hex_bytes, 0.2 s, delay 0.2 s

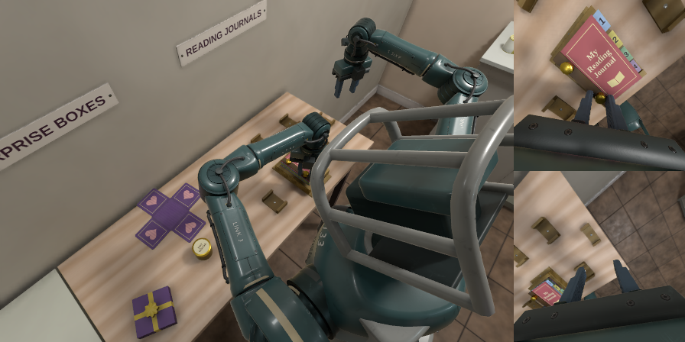R 295 644 779, 2 100 1, 92 -2 40, 51. L 147 748 515, 1 100 0, 98 -1 -20, 24. Base. Camera 822, -1 82 57, 100 1 0

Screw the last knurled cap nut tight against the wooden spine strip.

8008008008008008008A78007FF7E7800800800BBE800800800
